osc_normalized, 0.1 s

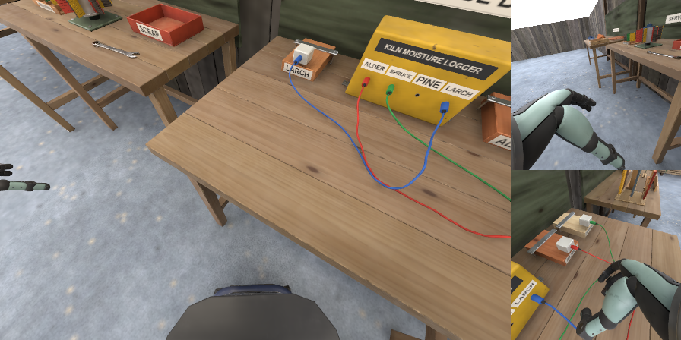R 462 -439 178, 62 -5 -78, -54 -75 -37, 33, tips 13 8 92, 13 71 93, 6 36 62. L 427 430 52, 54 -21 -81, -39 -92 -3, 81, tips 13 10 103, 18 -89 104, 3 -89 105. Base. Camera 247 -3 358, 52 -2 -85, -3 -100 1

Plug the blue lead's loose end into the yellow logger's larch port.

done
